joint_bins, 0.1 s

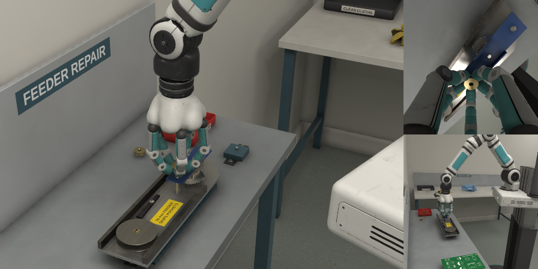R joints -16 33 112 0 35 -166, 533 137 98, 0 0 -100, -100 -3 0, 20, tips 0 -17 146, 17 -6 146, 11 15 146, -10 15 146, -16 -5 147. Torso joints 816. Base. Camera -178 808 725, 60 -62 -50, -71 -70 2

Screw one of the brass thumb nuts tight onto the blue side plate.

128 129 128 128 127 128 8 128 128 128 128 128 128 128 128 128 128 128 128 128 128 128 128 128 128 128
